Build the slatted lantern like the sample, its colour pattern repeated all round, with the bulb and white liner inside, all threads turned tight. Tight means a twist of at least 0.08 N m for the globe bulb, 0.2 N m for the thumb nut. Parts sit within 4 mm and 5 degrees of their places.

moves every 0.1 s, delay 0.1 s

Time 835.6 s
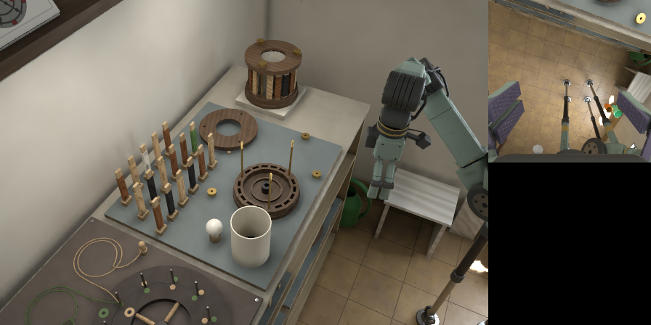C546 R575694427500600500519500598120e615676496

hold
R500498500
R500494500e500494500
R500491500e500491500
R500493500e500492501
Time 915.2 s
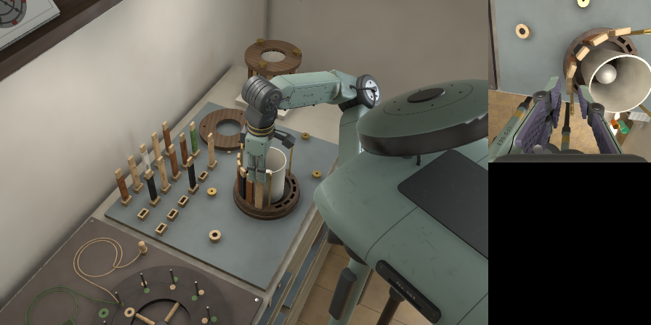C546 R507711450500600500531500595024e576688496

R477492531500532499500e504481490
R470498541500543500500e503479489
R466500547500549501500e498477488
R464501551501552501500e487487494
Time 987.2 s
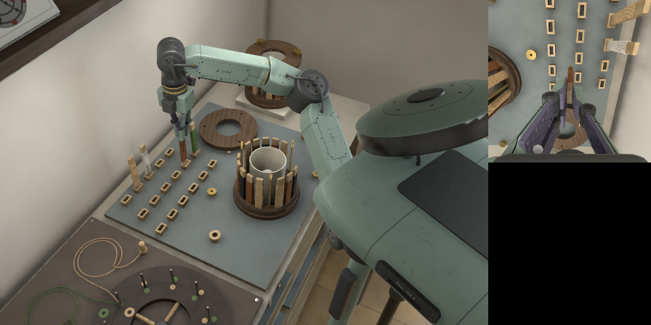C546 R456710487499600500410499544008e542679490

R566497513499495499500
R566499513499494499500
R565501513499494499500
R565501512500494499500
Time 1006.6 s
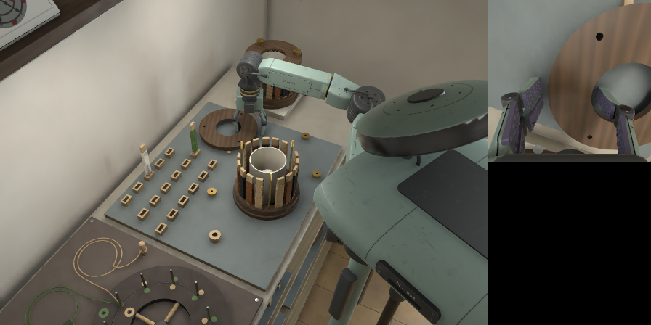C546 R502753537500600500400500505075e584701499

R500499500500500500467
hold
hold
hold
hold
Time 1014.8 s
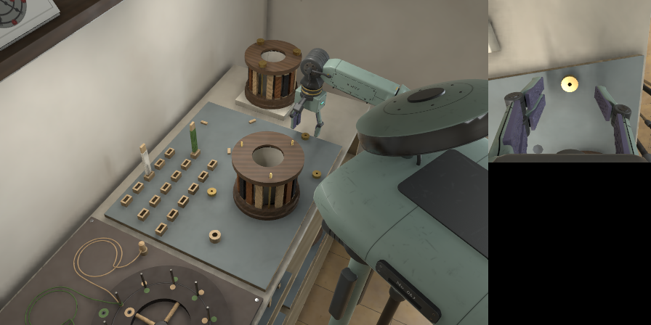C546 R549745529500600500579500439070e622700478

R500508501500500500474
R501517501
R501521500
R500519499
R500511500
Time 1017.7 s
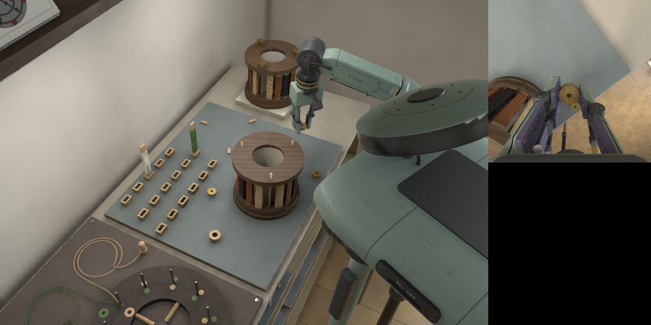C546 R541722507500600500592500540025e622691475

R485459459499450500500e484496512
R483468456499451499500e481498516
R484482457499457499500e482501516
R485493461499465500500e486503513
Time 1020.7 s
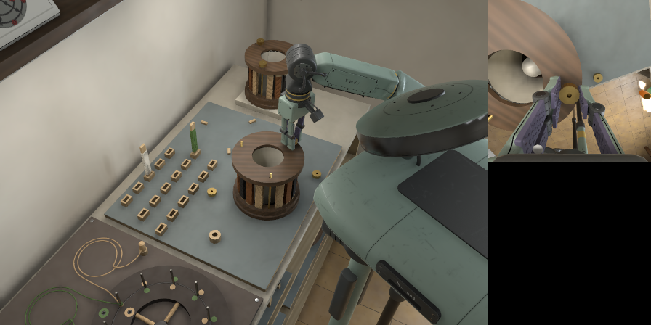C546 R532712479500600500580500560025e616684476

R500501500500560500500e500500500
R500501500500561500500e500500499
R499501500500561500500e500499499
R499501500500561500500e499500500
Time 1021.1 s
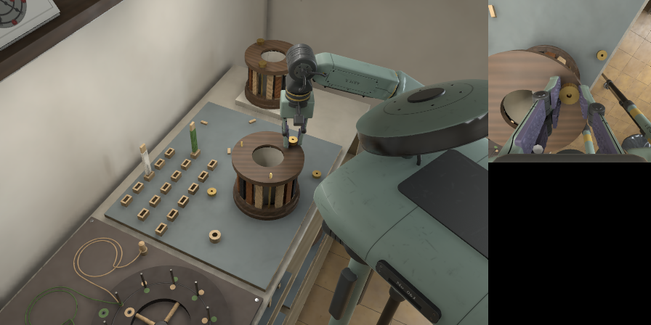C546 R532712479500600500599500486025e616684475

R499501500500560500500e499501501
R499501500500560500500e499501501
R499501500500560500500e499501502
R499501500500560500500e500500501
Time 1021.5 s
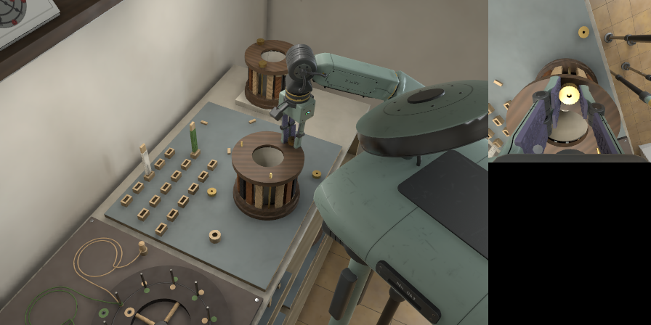C546 R532712479500600500554500416025e616684475

R499501500500560500500e500501501
R499501500500560500500e500500500
R499501500500561500500e500501501
R499501500500560500500e500500500
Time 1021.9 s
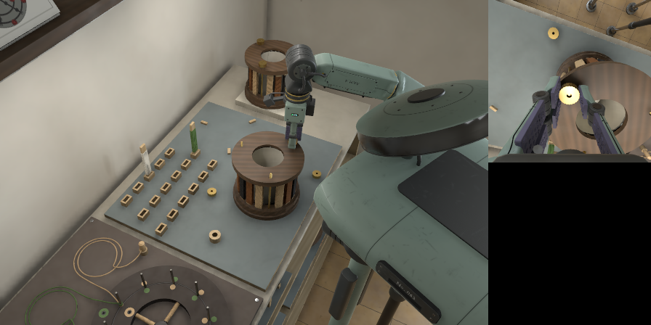C546 R532712479500600500472500404025e616683476

R499501500500560500500e500501501
R499501500500561500500e500501501
R499501501500562500500e501500500
R499501501500560500500e500501501
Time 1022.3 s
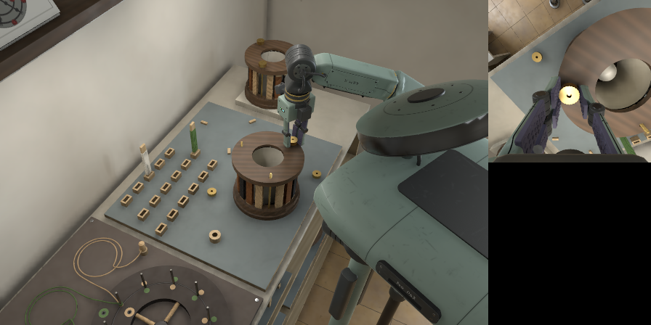C546 R531712479500600500409500459025e616683476

R499501501500559500500e501501500
R499501501500561500500e500501501
R499501501500560500500e501501500
R500501501500561500500e501502501
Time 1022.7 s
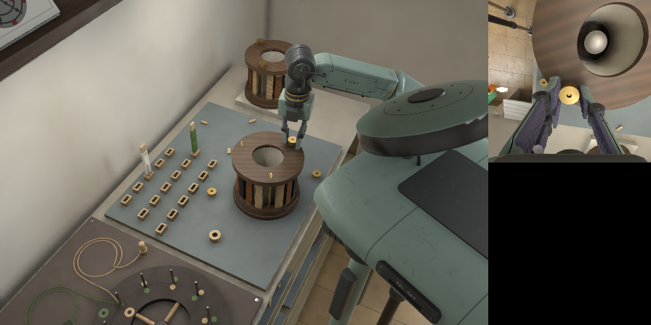C546 R531712479500600500408500540025e616683476

R500501500500562500500e501501500
R500501500500558500500e501501500
R499501500500537500500e500500500
hold
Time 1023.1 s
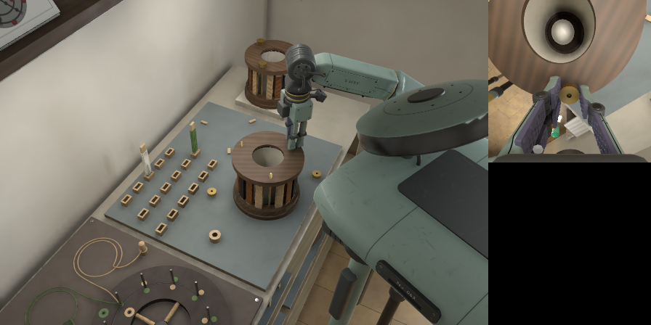C546 R532712479500600500470500595025e616683476

hold
R499501500500500500500
hold
R499501500500498500510
R499501500500489501507e501502501
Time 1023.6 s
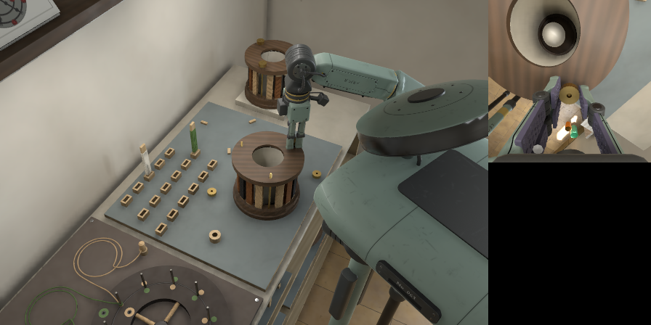C546 R532712479500600500483500598025e616683475

R500501500500476501500e501503501
R501500500500459500500e500503502
R500500500500446500500e496510509
R499499500500439500500e495511511
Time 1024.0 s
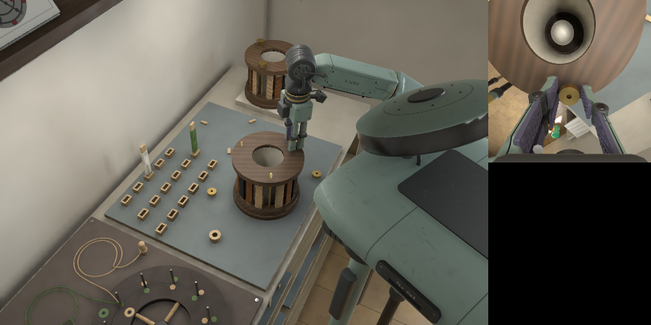C546 R532713479500600500453500588032e616684476

R499500500500437500500e497506506
R500500500500437500500e499502502
R500500499500437500500e500500500
R500500500500437500500e502497497
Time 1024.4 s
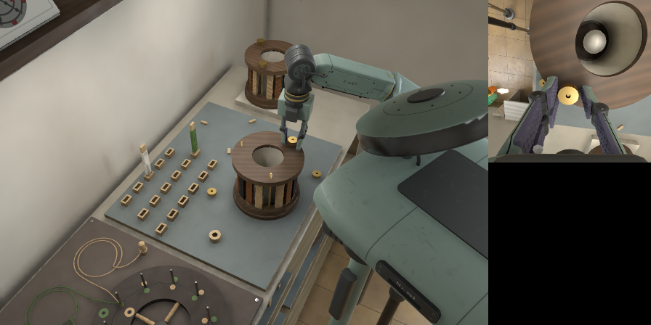C546 R531713479500600500402500521032e614687479

R500500500500437500500e501497498
R501500499500438500500e501499499
R500500499500438500500e500501501
R500500500500438500500e501500499
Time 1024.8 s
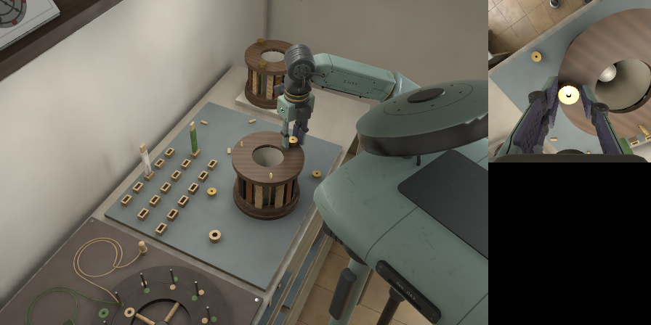C546 R531712479500600500421500438032e615686478

R500500500500437500500e500502501
R501500500500437500500e501500499
R501500500500437500500e501502501
R500500500500438500500e501500500
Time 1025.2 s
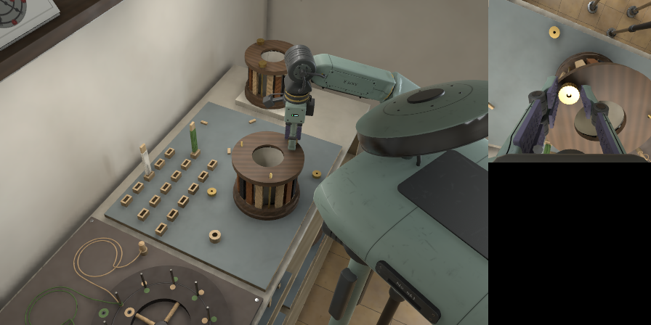C546 R531713479500600500498500400032e615687479

R500500500500438500500e500501501
R500500500500437500500e501499499
R500500500500437500500e500502501
R500500501500437500500e501500499
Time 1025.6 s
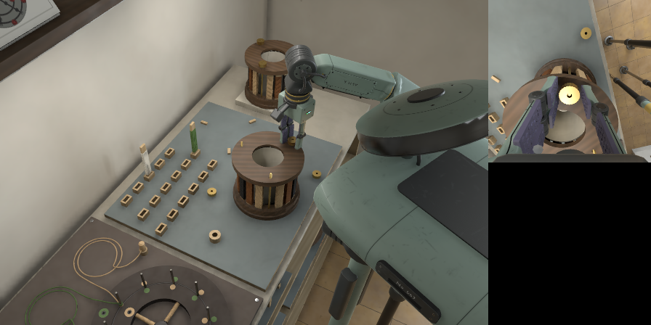C546 R532712479500600500575500434032e615687479

R500500501500437500500e502497497
R500500500500438500500e500498499
R500500500500439500500e500499499
R500501501500438500500e499502501
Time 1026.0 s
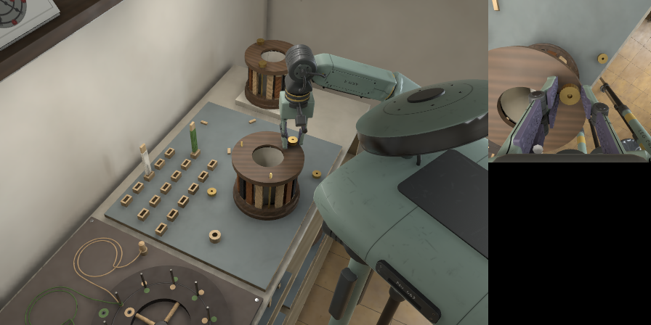C546 R532712479500600500599500516032e615687478

R500500501500437500500e497508507
R500500500500438500500e495509509
R500500500500441500500e492515514
R500500500500463500500
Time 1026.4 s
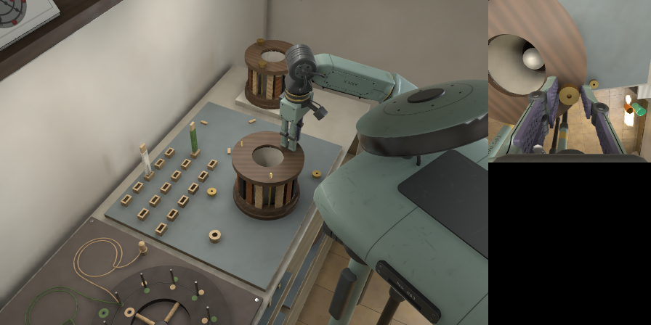C546 R532713479500600500550500587032e614689480

R499500500500485500500
R500500500
hold
hold
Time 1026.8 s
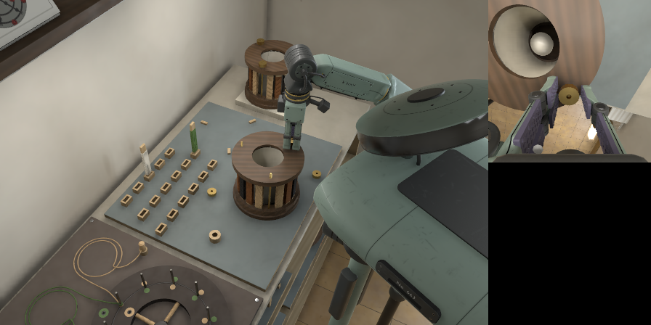C546 R532712479500600500519500598032e612693484

hold
R500500500500511500489
R500500500500524500500
R500500500500541500500e512473476
R500500500500554500500e511474476
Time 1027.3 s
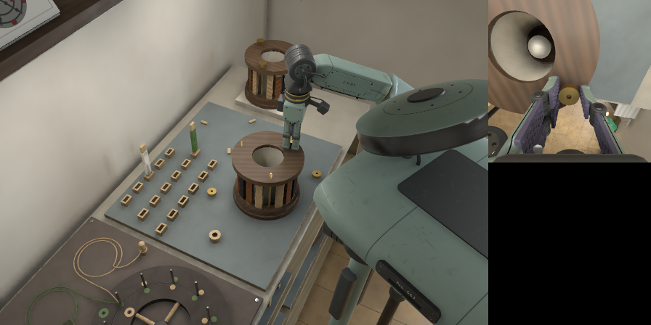C546 R532713479500600500533500594026e613690482

R500500500500561500500e506486486
R500500500500560500500e501497497
R500500500500560500500e500500500
R500500500500562500500e500500500
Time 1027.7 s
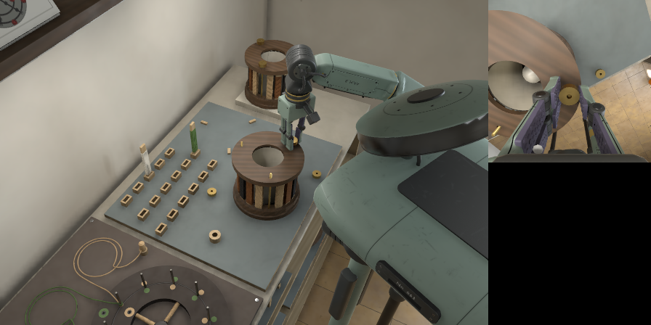C546 R532713479500600500591500542025e616684475

R500500499500562500500e499501501
R500500499500562500500e499500501
R499500499500560500500e499500501
R499500499500561500500e499499500
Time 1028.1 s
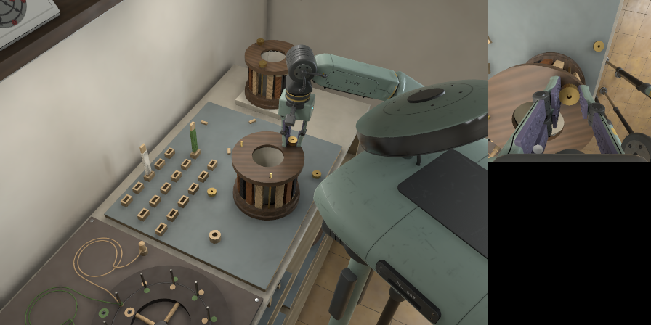C546 R532713479500600500591500458025e616684476

R499500500500561500500e499500501
R499500500500560500500e499499500
R499500500500560500500e500498499
R499500500500562500500e499499500
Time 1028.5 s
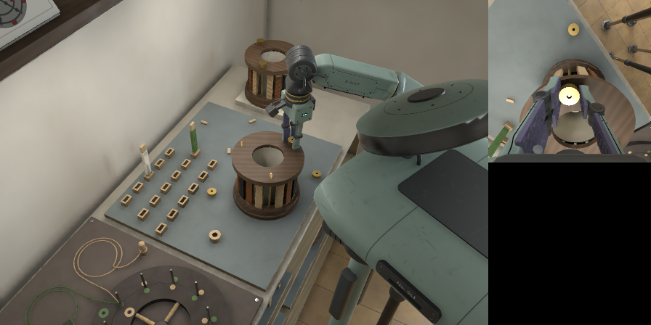C546 R532713479500600500528500404025e616684476

R499500500500563500500e499499500
R499500500500561500500e499501501
R499500501500561500500e500500500
R499500501500561500500e499501502
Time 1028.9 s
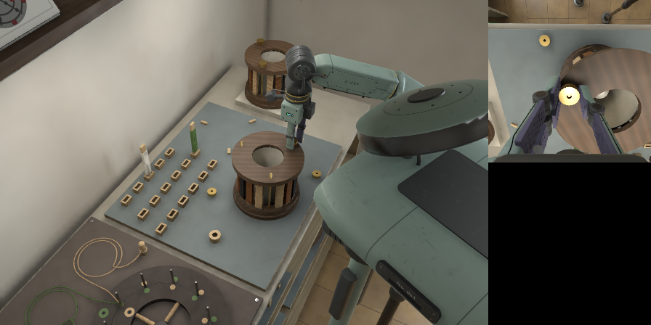C546 R532713479500600500445500417025e616683475

R499500501500561500500e500500500
R499500501500561500500e500501501
R499500501500562500500e500500500
R499500501500560500500e500501501
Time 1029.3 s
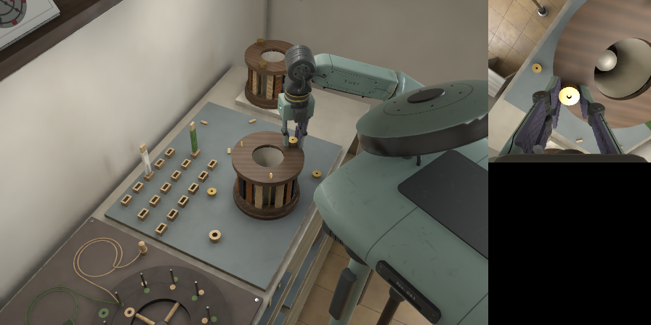C546 R532713479500600500401500489025e616683475

R500500501500561500500e500500500
R500500501500561500500e500501501
R500500501500561500500e500500500
R500500501500558500500e500499499
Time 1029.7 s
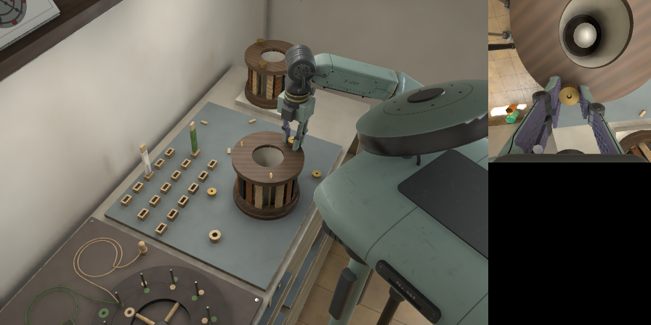C546 R531713479500600500426500567025e616684476

R500500501500539500500e500499499
hold
hold
hold
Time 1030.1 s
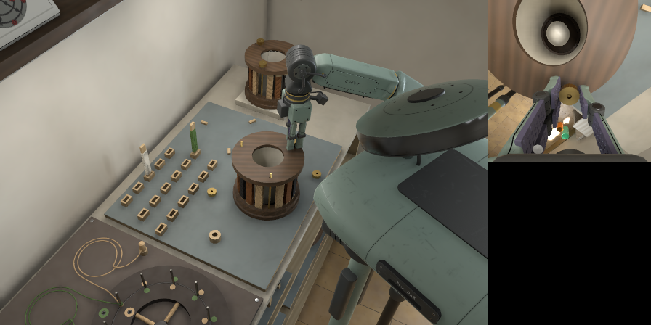C546 R531713479500600500473500596025e616684475

R500500500500489500510e499500500
R500500500500475500507e499501501
R500500500500458500500e498501502
R500500500500446500500e496510510
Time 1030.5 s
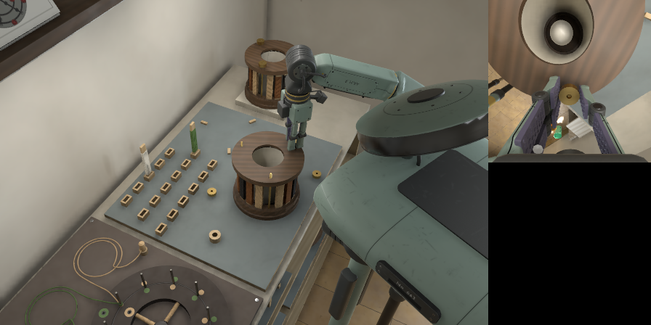C546 R531713479500600500458500591029e616684476

R500500500501440500500e495513512
R499500500500438500500e497506506
R500500499500437500500e499501501
R500500499500437500500e500498499
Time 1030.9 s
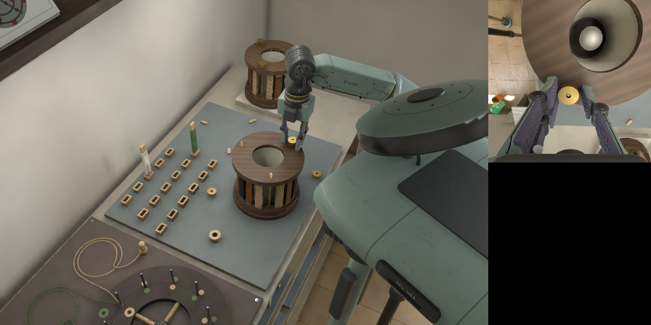C546 R531713479500600500406500533032e615687479

R500500500500438500500e500501501
R500500500500439500500e500499499
R500500500500438500500e500500500
R500500500500438500500e501499499
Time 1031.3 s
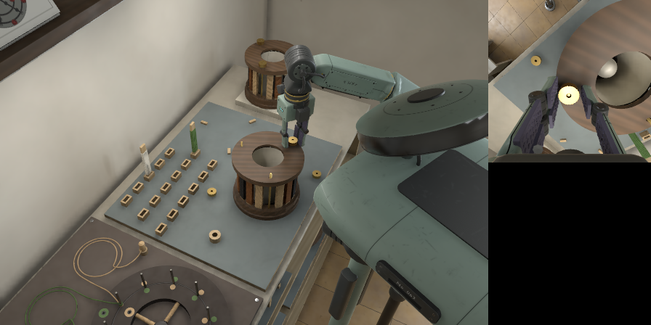C546 R531713479500600500414500448032e614687479

R500500500500438500500e500501501
R501500499500438500500e501500499
R501500499500437500500e501502501
R501500500500438500500e501500499
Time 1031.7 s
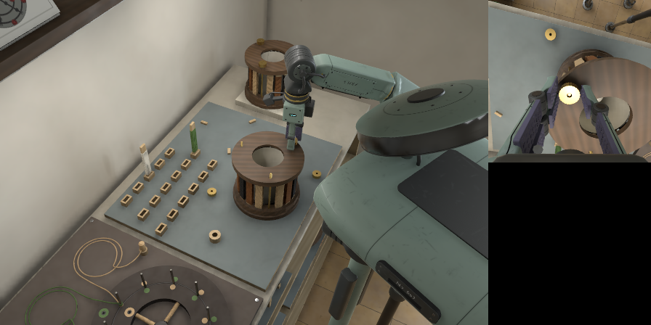C546 R531713479500600500485500401032e615687479

R500500501500438500500e500501501
R500500500500438500500e501500499
R500500500500437500500e502497497
R500500500500438500500e501498498
